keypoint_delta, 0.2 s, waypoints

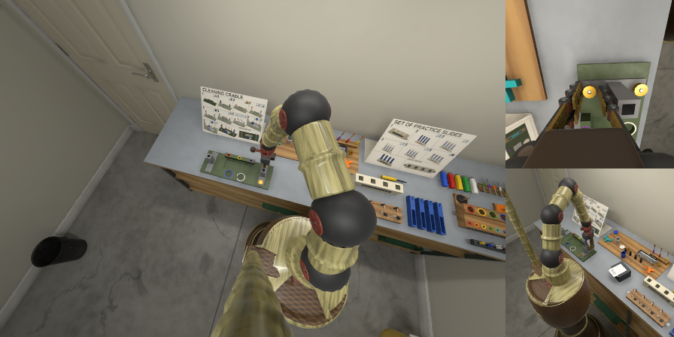R 79 965 424, 1 100 0, -26 0 -97, 32. Base. Camera 1016, 0 92 39, 100 0 0

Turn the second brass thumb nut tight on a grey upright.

R501500499471500501525499501 B500500500
